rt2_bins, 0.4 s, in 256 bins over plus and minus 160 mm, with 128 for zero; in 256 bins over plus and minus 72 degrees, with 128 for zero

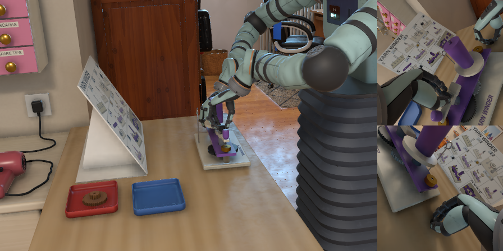R 425 -200 17, 0 0 -100, 95 30 0, 10, tips 13 26 104, 20 48 106, 5 50 105. L 437 36 102, 0 0 -100, -92 38 0, 10, tips 14 -27 104, 21 -48 105, 5 -50 105. Base. Camera 667 1201 529, -11 -94 -34, -99 14 -6

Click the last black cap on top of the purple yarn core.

0 128 128 128 128 128 128 255 128 128 128 128 128 127 128 128 128 128 128 117 128 128 128 255 128 126 128 128 128 128 128 129 128 128 128 128
